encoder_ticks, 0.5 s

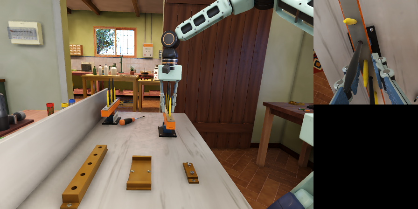R joints 57 47 40 85 -33 61 -110, 510 -297 118, -1 0 -100, 98 18 -1, 26. Torso joints 346. Base. Camera 457 424 293, 14 -97 -22, -99 -15 3
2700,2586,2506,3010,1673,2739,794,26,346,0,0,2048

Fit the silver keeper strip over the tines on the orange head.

2699,2586,2504,3012,1672,2735,796,44,346,0,0,2048
